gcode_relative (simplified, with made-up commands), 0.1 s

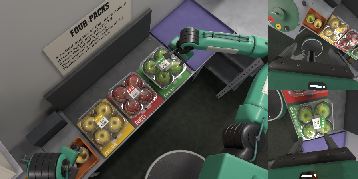R 404 -556 190, 13 -6 -99, 91 -38 14, 73. L 573 74 408, 0 0 -100, 0 -100 0, 110. Base. Camera 380 -12 1193, 13 -29 -95, -92 -40 0

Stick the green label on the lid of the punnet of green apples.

T1 G91 G1 X-8.9 Y-8.3 Z15.9 A0.2 B-0.1 C0.0 S79.8
T2 G91 G1 X0.9 Y-0.5 Z-0.4
